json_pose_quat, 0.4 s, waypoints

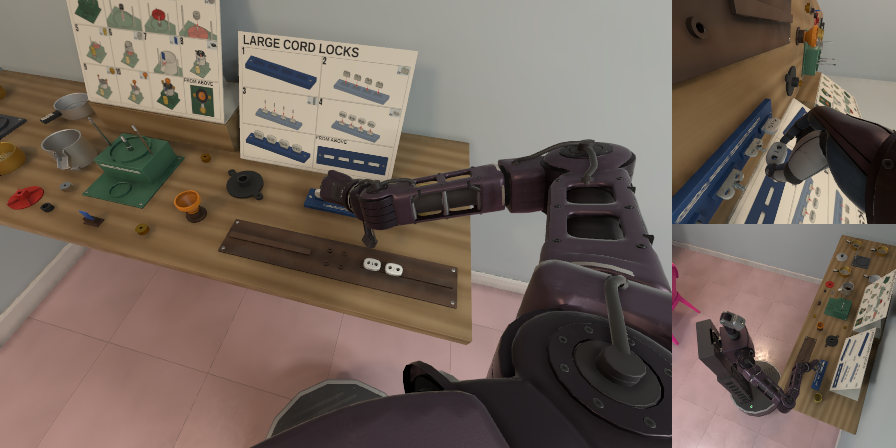R 524 -207 62, 62 -45 -64, 59 81 1, 19, tips 13 17 105, 12 61 105, 6 37 56, -8 34 50, -18 34 45. Base. Head -22 54. Camera 118 -30 551, 54 -22 -81, -38 -93 0
{"arm": {"position": [0.524, -0.207, 0.062], "rotation": [0.402, 0.284, 0.861, -0.129], "gripper": 0.019, "thumb": [0.013, 0.017, 0.105], "index": [0.012, 0.061, 0.105], "middle": [0.006, 0.037, 0.056], "ring": [-0.008, 0.034, 0.050], "little": [-0.018, 0.034, 0.045]}, "base": [0.000, 0.000, 0.000], "head": [-0.389, 0.951]}

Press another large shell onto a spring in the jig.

{"arm": {"position": [0.522, -0.206, 0.060], "rotation": [0.413, 0.276, 0.856, -0.141], "gripper": 0.005, "thumb": [0.014, 0.021, 0.104], "index": [0.013, 0.056, 0.105], "ring": [-0.009, 0.035, 0.050]}}
